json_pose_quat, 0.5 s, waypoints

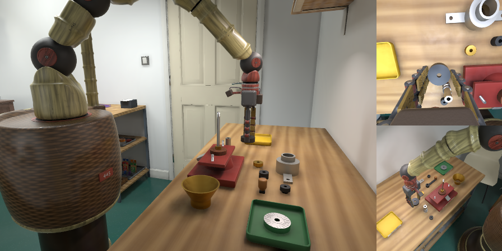R 586 388 87, -1 -1 -100, 7 -100 1, 54. Base. Camera 755 -520 346, -42 88 -23, 91 42 -3
{"arm": {"position": [0.586, 0.388, 0.087], "rotation": [0.004, 0.999, 0.036, -0.004], "gripper": 0.054}, "base": [0.000, 0.000, 0.000]}

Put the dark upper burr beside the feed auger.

{"arm": {"position": [0.587, 0.391, 0.045], "rotation": [0.002, 0.999, 0.039, 0.000], "gripper": 0.046}}
